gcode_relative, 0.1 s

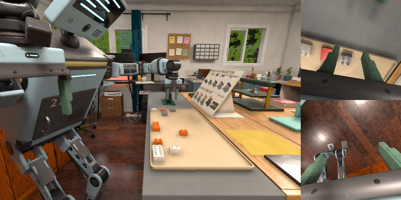R 404 -299 1002, -1 0 -100, 0 -100 0, 110. L 439 474 883, -1 0 -100, 89 45 -1, 45. Base. Camera 689 -438 1097, -39 89 -24, 91 41 1

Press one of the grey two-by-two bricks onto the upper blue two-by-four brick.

T2 G91 G1 X5.3 Y-12.1 Z-6.0 A0.1 B0.1 C0.2 S45.4
